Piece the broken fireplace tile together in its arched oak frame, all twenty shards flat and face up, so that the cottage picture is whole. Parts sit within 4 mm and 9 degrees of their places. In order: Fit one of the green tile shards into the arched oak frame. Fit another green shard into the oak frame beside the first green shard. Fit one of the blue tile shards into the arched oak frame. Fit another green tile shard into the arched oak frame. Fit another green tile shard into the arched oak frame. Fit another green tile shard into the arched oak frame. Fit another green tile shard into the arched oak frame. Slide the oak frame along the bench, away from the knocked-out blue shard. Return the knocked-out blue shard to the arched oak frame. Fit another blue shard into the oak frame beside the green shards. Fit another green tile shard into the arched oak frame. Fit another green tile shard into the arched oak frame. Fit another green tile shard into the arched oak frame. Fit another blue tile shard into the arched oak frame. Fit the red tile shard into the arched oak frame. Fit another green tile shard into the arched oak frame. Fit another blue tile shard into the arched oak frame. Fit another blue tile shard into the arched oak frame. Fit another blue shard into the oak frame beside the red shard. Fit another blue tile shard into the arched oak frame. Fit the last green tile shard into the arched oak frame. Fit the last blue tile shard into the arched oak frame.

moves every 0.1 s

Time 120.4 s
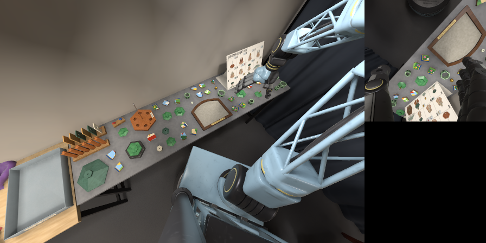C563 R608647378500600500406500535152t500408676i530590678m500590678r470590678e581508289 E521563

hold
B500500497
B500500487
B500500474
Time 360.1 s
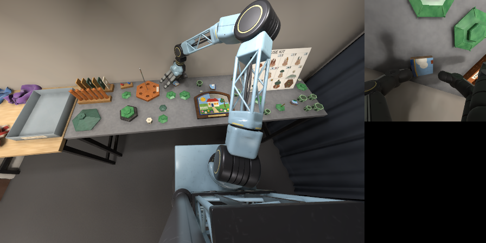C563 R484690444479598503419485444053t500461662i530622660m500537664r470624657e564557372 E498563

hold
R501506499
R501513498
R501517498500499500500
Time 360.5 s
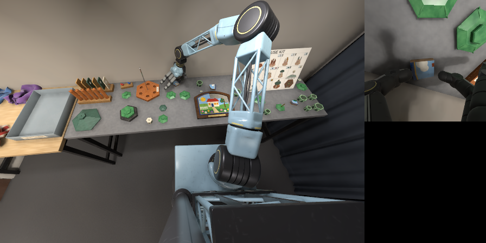C563 R485693444479598504419485444053t500461662i530622660m500537664r470624657e564558372 E498563

R501514499e503511506
R500511500e503509505
R500508500e501505503
Re499502501
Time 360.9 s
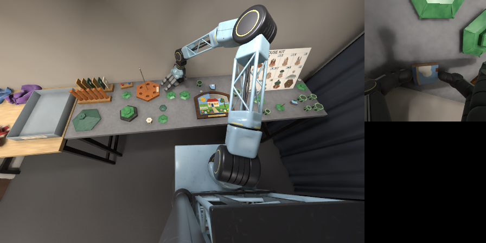C563 R485697444479598504419485443052t500462661i530622660m500537664r470624657e565561374 E498563

hold
R499503499t500498502
R499503499t500503498i500503497m500496496
Rt500506498m500493496
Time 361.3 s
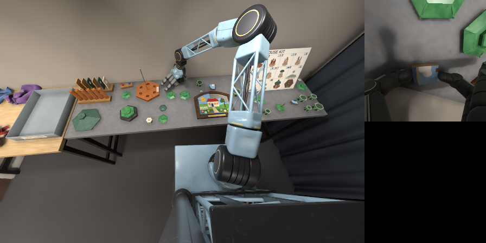C563 R485697444480598504419486443049t500463660i530621660m500535662r470624657e564561374 E498563

Rt500510498m500490497
Rt500499501i500503497m500500501
Rt500500501i500501499m500497500r500496503
Ri500498502m500496499r500493506
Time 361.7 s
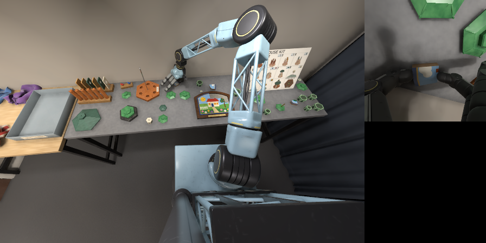C563 R485697444479598504419485443047t500463660i530620661m500534661r470622659e565562374 E498563

R500500500i500496503r500492506
R500498500t500503499i500495504m500496499r500492506
R500494500i500496503m500497498r500492506
R500490500t500503498i500495504m500496498r500493505
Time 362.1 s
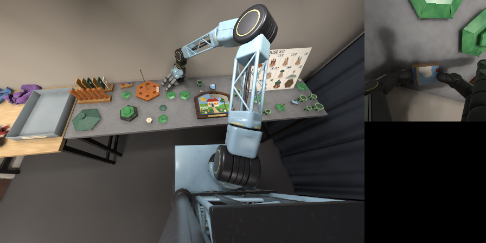C563 R485695444479598504419485443047t500464660i530615665m500533661r470613666e565561374 E498563

R500487500i500495503r500492505
R500486500i500495503r500492505
R500488500i500496502r500492505
Ri500493504r500492504
